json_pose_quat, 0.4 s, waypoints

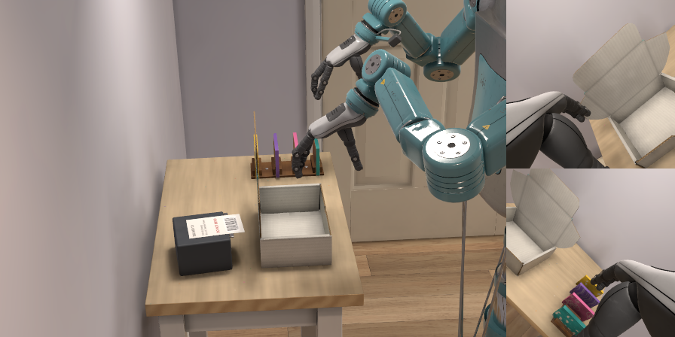R 371 -305 1044, 0 0 -100, 100 0 0, 96, tips 15 -12 123, 21 106 124, 4 106 125. L 463 77 1047, 0 0 -100, -100 0 0, 96, tips 15 12 123, 21 -106 124, 4 -106 125. Base. Camera 687 1531 1798, -5 -89 -45, -100 8 -4
{"right": {"position": [0.371, -0.305, 1.044], "rotation": [0.002, 0.707, 0.707, 0.002], "gripper": 0.096, "thumb": [0.015, -0.012, 0.123], "index": [0.021, 0.106, 0.124], "middle": [0.004, 0.106, 0.125]}, "left": {"position": [0.463, 0.077, 1.047], "rotation": [0.002, -0.707, 0.707, -0.001], "gripper": 0.096, "thumb": [0.015, 0.012, 0.123], "index": [0.021, -0.106, 0.124], "middle": [0.004, -0.106, 0.125]}, "base": [0.000, 0.000, 0.000]}

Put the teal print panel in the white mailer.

{"right": {"position": [0.374, -0.305, 1.043], "rotation": [0.000, 0.707, 0.707, 0.000]}, "left": {"position": [0.466, 0.077, 1.045], "rotation": [0.000, -0.707, 0.707, 0.000]}, "base": [0.003, 0.000, 0.002]}
